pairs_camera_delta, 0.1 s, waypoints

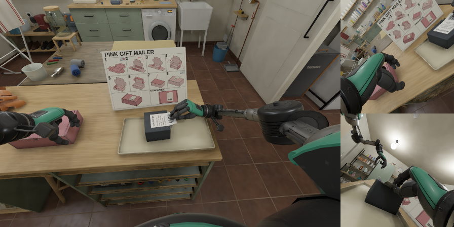R 15 18 644, -90 39 18, -39 -58 -71, 0, tips 15 42 124, 24 53 126, 7 53 126, -10 41 62, -22 40 56. L -330 62 469, 0 60 80, -3 80 -60, 50, tips 15 -14 124, 24 -79 126, 6 -79 125, -10 -40 66, -22 -39 60. Base. Head -19 46. Camera 572, 1 -68 -73

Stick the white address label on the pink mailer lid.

R: position x=+8 y=-32 z=-32 rotation rx=-0.5 ry=-2.2 rz=+2.0 thumb thumb_x=+2 thumb_y=+18 thumb_z=-7 index index_x=-2 index_y=-9 index_z=-4 middle middle_x=-2 middle_y=-9 middle_z=-5 ring ring_x=+0 ring_y=+0 ring_z=-1 little little_x=+0 little_y=+0 little_z=+0 | L: position x=+1 y=+0 z=+0 rotation rx=+0.0 ry=-0.2 rz=-0.2 grip=+1 thumb thumb_x=+0 thumb_y=+0 thumb_z=+0 index index_x=+0 index_y=-1 index_z=-1 middle middle_x=+0 middle_y=+0 middle_z=+0 ring ring_x=+0 ring_y=+0 ring_z=+0 little little_x=+0 little_y=+0 little_z=+0 | base forward=+0 left=+0 turn_left=+0.0 | head pan=+0.1 tilt=+0.0
